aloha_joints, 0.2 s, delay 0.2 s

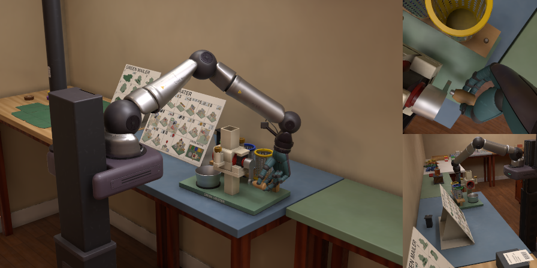R joints 1 70 -45 72 48 70 -48, 496 -193 976, -73 13 -67, 68 4 -74, 21, tips 15 27 124, 24 62 126, 7 63 125, -11 43 56, -22 42 51. Torso joints 848. Base. Camera -860 -1315 1759, 65 69 -32, 72 -69 0
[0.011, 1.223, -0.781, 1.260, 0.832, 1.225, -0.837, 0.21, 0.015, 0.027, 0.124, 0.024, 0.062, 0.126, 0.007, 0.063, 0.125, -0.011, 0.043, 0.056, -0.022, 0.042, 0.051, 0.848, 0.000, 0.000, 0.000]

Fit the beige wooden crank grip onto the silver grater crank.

[0.004, 1.221, -0.782, 1.268, 0.841, 1.216, -0.812, 0.06, 0.017, 0.044, 0.119, 0.022, 0.051, 0.123, 0.006, 0.057, 0.122, -0.011, 0.043, 0.056, -0.021, 0.042, 0.052, 0.848, 0.000, 0.000, 0.000]
